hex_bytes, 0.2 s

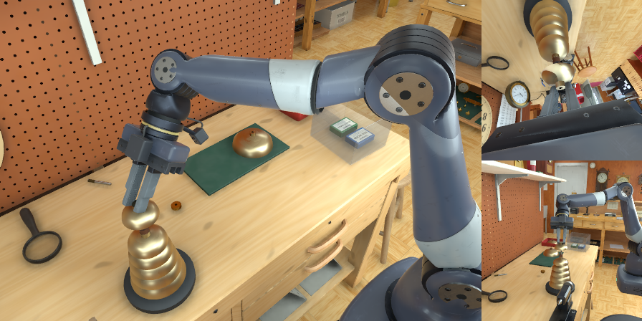R -188 462 408, -37 77 -52, 83 1 -56, 17. Base. Camera 715, -2 67 74, 100 2 0

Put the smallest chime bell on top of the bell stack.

85F80B8AC800800800FFF800800800
